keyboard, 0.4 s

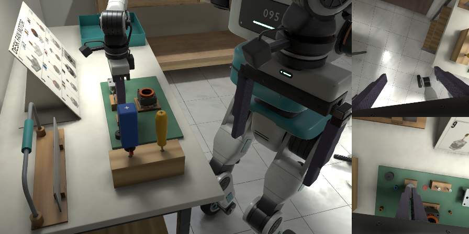R -152 569 808, 0 100 0, -28 0 96, 5. L 165 350 373, 0 100 0, -66 0 75, 128. Base. Camera 652, 2 61 79, 100 -3 0

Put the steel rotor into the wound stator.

R> d2 r14 w3 x5
